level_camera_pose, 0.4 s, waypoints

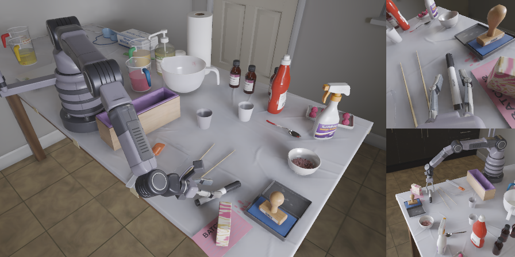R 52 589 497, 74 54 40, 47 0 -88, 37. Camera 633, 0 61 79, 100 0 0
R513647374574554540547500412037

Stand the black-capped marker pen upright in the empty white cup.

R514655375574554540547500412037
